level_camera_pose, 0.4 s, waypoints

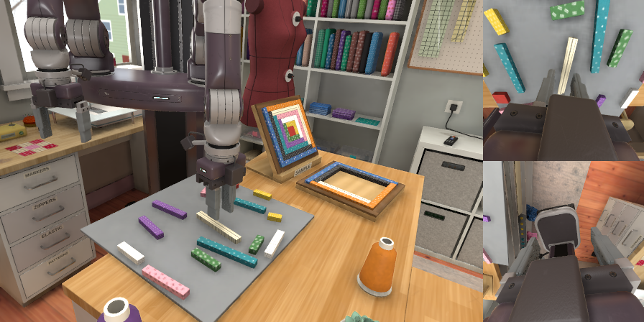R -412 269 703, 0 100 0, -99 0 15, 94. L -25 367 558, 0 100 0, -69 0 -73, 31. Base. Camera 1130, 2 41 91, 100 -5 0
R397567426500600500401500515094 L494592390500600500431500427031 B500500500

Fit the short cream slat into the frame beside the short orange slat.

L492600389500600500431500427031
